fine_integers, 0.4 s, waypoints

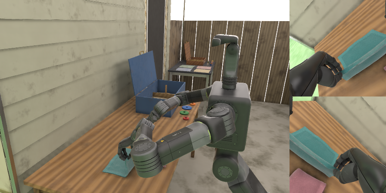R 447 -69 902, -1 0 -100, 100 8 -1, 2, tips 17 40 122, 21 58 125, 4 57 124, -13 54 122, -28 56 109. L 449 153 903, -1 0 -100, -100 7 1, 2, tips 16 -41 122, 21 -58 125, 4 -58 125, -13 -55 121, -28 -56 109. Base. Camera 15 1083 1572, 33 -89 -31, -94 -35 1
44738,-6922,90183,-21300,-23033,114,225,1653,4049,12248,2109,5800,12454,388,5748,12430,-1275,5390,12198,-2764,5609,10932,44873,15327,90252,21398,-22883,-180,150,1621,-4131,12196,2112,-5772,12459,380,-5790,12464,-1265,-5477,12133,-2791,-5624,10881,0,0,0

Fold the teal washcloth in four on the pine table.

48919,-6868,88282,-20741,-22345,1480,22,1651,4686,12025,2075,5245,12266,397,5595,12363,-1276,5384,12199,-2758,5605,10934,49096,15410,88299,20797,-22298,-1475,0,1644,-4700,11978,2081,-5295,12299,395,-5681,12335,-1266,-5535,12133,-2788,-5619,10883,-5,-6,0
